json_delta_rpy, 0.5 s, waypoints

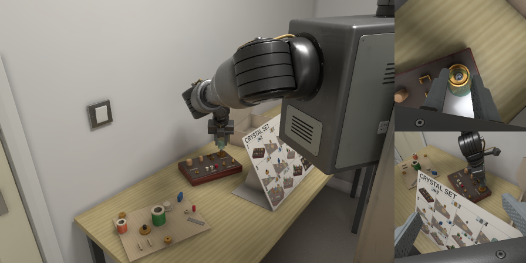R 493 -161 401, 25 80 -54, 97 -21 14, 110. L 691 107 105, 30 -13 -95, -40 -92 0, 30. Base. Camera -420 532 709, 87 -25 -42, -29 -96 -3

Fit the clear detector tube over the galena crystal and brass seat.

{"right": {"position": {"x": 0.1, "y": -0.2, "z": 0.0}}, "left": {"position": {"x": -0.2, "y": -0.9, "z": -28.5}, "rotation": {"roll": 0.0, "pitch": 0.0, "yaw": -0.5}, "grip": 0.25}}
